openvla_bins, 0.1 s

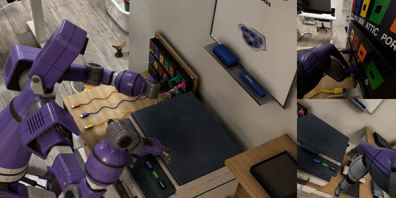R -2 207 1509, -4 70 71, 92 -24 30, 96, tips 15 -12 123, 21 106 124, 4 106 125, -13 107 122. L 58 -59 2302, 48 28 83, 60 58 -55, 2, tips 13 -36 123, 16 -59 126, 7 -45 63, -10 -43 56. Base. Camera 1675, 4 -70 -71

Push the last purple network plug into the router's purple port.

128 128 128 128 128 128 255 128 128 128 128 128 128 128 128 128 128 128 128 128 128 128 128 128 128 0 128 128 128 128 128 128 128 128 128 128 128 128 128 128 128
